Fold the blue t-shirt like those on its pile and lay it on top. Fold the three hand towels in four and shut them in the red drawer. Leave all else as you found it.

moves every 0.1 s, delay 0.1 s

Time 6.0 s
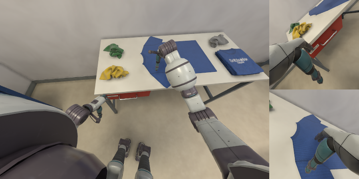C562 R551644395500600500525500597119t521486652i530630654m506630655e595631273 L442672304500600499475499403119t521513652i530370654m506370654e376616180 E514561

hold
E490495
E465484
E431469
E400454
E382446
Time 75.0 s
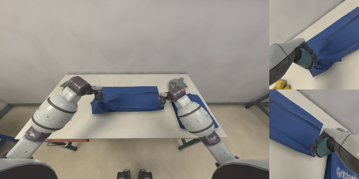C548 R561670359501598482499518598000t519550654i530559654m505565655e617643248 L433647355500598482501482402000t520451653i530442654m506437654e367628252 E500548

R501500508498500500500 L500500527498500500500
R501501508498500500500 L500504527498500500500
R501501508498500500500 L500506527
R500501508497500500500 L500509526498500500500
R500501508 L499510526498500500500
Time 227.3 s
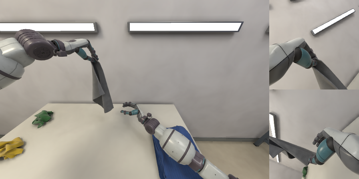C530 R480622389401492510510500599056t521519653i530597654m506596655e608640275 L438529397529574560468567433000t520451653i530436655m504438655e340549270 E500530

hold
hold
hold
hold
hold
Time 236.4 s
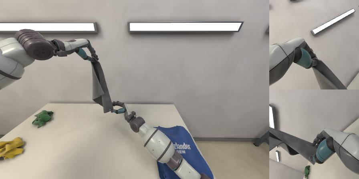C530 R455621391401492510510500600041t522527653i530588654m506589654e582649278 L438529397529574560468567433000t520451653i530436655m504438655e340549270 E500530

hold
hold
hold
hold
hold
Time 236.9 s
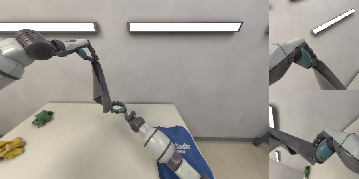C530 R455621392401492510510500600041t522527653i530588654m506589654e582649278 L438529397529574560468567433000t520451653i530436655m504438655e340549270 E500530

hold
hold
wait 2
Rt500502500i500499500m500499500
Rt500505500i500496500m500495500
Rt500505500
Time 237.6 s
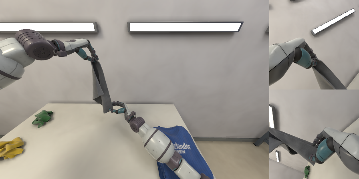C530 R455621392401492510510500600040t522527653i530588654m506589654e582649278 L438529397529574560468567433000t520451653i530436655m504438655e340549270 E500530

Rt500505500i500496500m500495500
Rt500504500i500496500m500495500
Rt500504500i500496500m500495500
Rt500504500i500496500m500495500
Rt500504500i500495500m500495500
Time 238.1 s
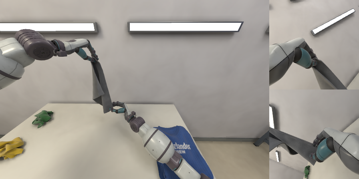C530 R455621392401492510510500600026t522535653i530582654m506580654e582649278 L438529397529574560468567433000t520451653i530436655m504438655e340549270 E500530

Rt499504500i500495500m500495500
Rt499504500i500495500m500495500
Rt500504500i500495500m500495500
Rt500504500i500495500m500495500
Rt500504500i500495500m500495500
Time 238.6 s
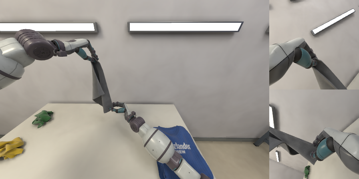C530 R455621392401492510510500600012t521541653i530574655m506573654e582649278 L438529397529574560468567433000t520451653i530436655m504438655e340549270 E500530

Rt500504500i500495500m500495500
Rt500505500i500495500m500495500
Rt500505500i500495500m500495500
Rt500505500i500494500m500495500
Rt500506500i500493500m500495500
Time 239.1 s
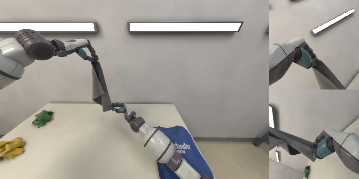C530 R455621392401492510510500600000t522546654i530568655m506565655e582649278 L438529397529574560468567433000t520451653i530436655m504438655e340549270 E500530

Rt500507499
Rt501516495i499488496m500494497
Rt503531488i498479491m501490494
Rt505542481i498472487m501486492
hold
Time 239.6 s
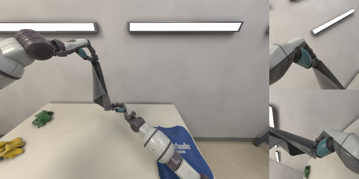C530 R455621392401492510510500600000t522547654i532564655m506562655e582649278 L438529397529574560468567433000t520451653i530436655m504438655e340549270 E500530

Ri493475488
hold
Ri497473487
hold
hold
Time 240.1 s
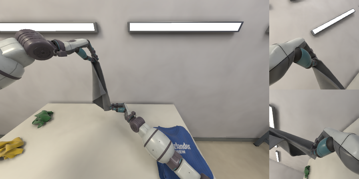C530 R455621392401492510510500600000t521548654i531563655m504560654e582649278 L438529397529574560468567433000t520451653i530436655m504438655e340549270 E500530

hold
hold
hold
hold
hold
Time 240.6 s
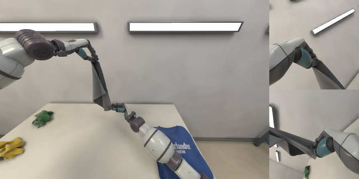C530 R455621392401492510510500600000t521548654i531563655m504559654e582649278 L438529397529574560468567433000t520451653i530436655m504438655e340549270 E500530

hold
hold
R505499500501500497500e508496502 L496502500499499499500
R511498500501501493500e513495501 L490505500498499498500
R518496500501501490500e518494500 L485509499497499498500
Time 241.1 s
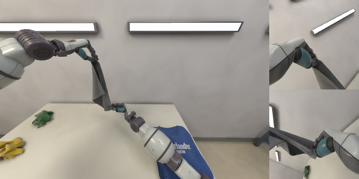C530 R455621391401493510510499600000t521549654i531563655m504559654e583648278 L438530397529575560469567432000t520451653i530436655m504438655e339549270 E500530

R521494499502501487500e521492501 L482512499496499497500
R522492499502502485500e523489504 L481513499495498497500
R522491500502502485500e523487506 L481514500495498497500
R521492500502501485500 L481516500495498497500
R519492499502501485500 L482517500495498497500
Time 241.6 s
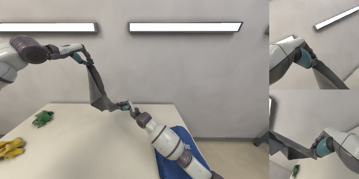C530 R466619392402516514513494599000t521549654i531563655m504560654e593644279 L428536397531577555474563427000t520451653i530436655m504438655e337550264 E500530

R519490499502502485500 L483517499495498497500
R519489500502502485500 L483518499495498497500
R517487500502501485500 L485518499495498497500
R516487500502501485500 L485519499496498497500
R516487500502501485500 L486521499495498496500
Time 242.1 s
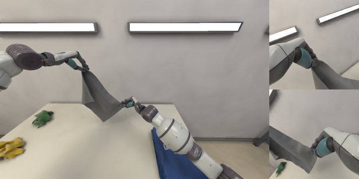C530 R477615392411542518513486598000t521549654i531563655m504560654e604636284 L419546396534580549480557420000t520451653i530436655m504438655e334551257 E500530

R515486500502501485500e517476516 L486522499495498496500
R514485500502501485500e514475518 L487521499495499497500
R513486500502501485500e511476517 L487522499495499497500
R512485500502502485500e509477517 L488523499495498497500
R512483501502502485500 L489523499496498497500
